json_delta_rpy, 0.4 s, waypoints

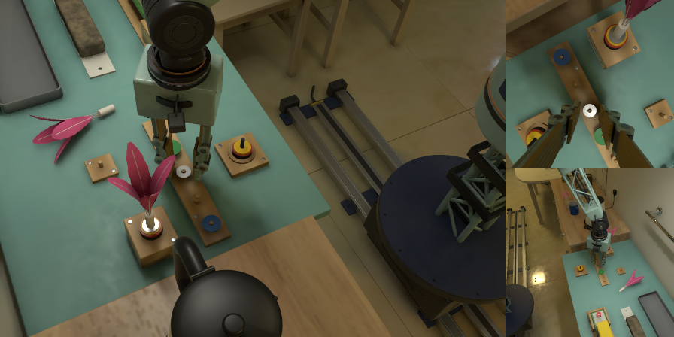R 809 -163 43, 0 0 -100, 82 -58 0, 39. Base. Camera 1017 366 829, -33 -48 -81, -88 46 8

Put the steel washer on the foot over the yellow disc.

{"arm": {"position": {"x": 0.4, "y": 0.0, "z": -0.1}, "grip": 0.13}, "base": {"forward": 0.0, "left": 0.2, "turn_left": 0.0}}
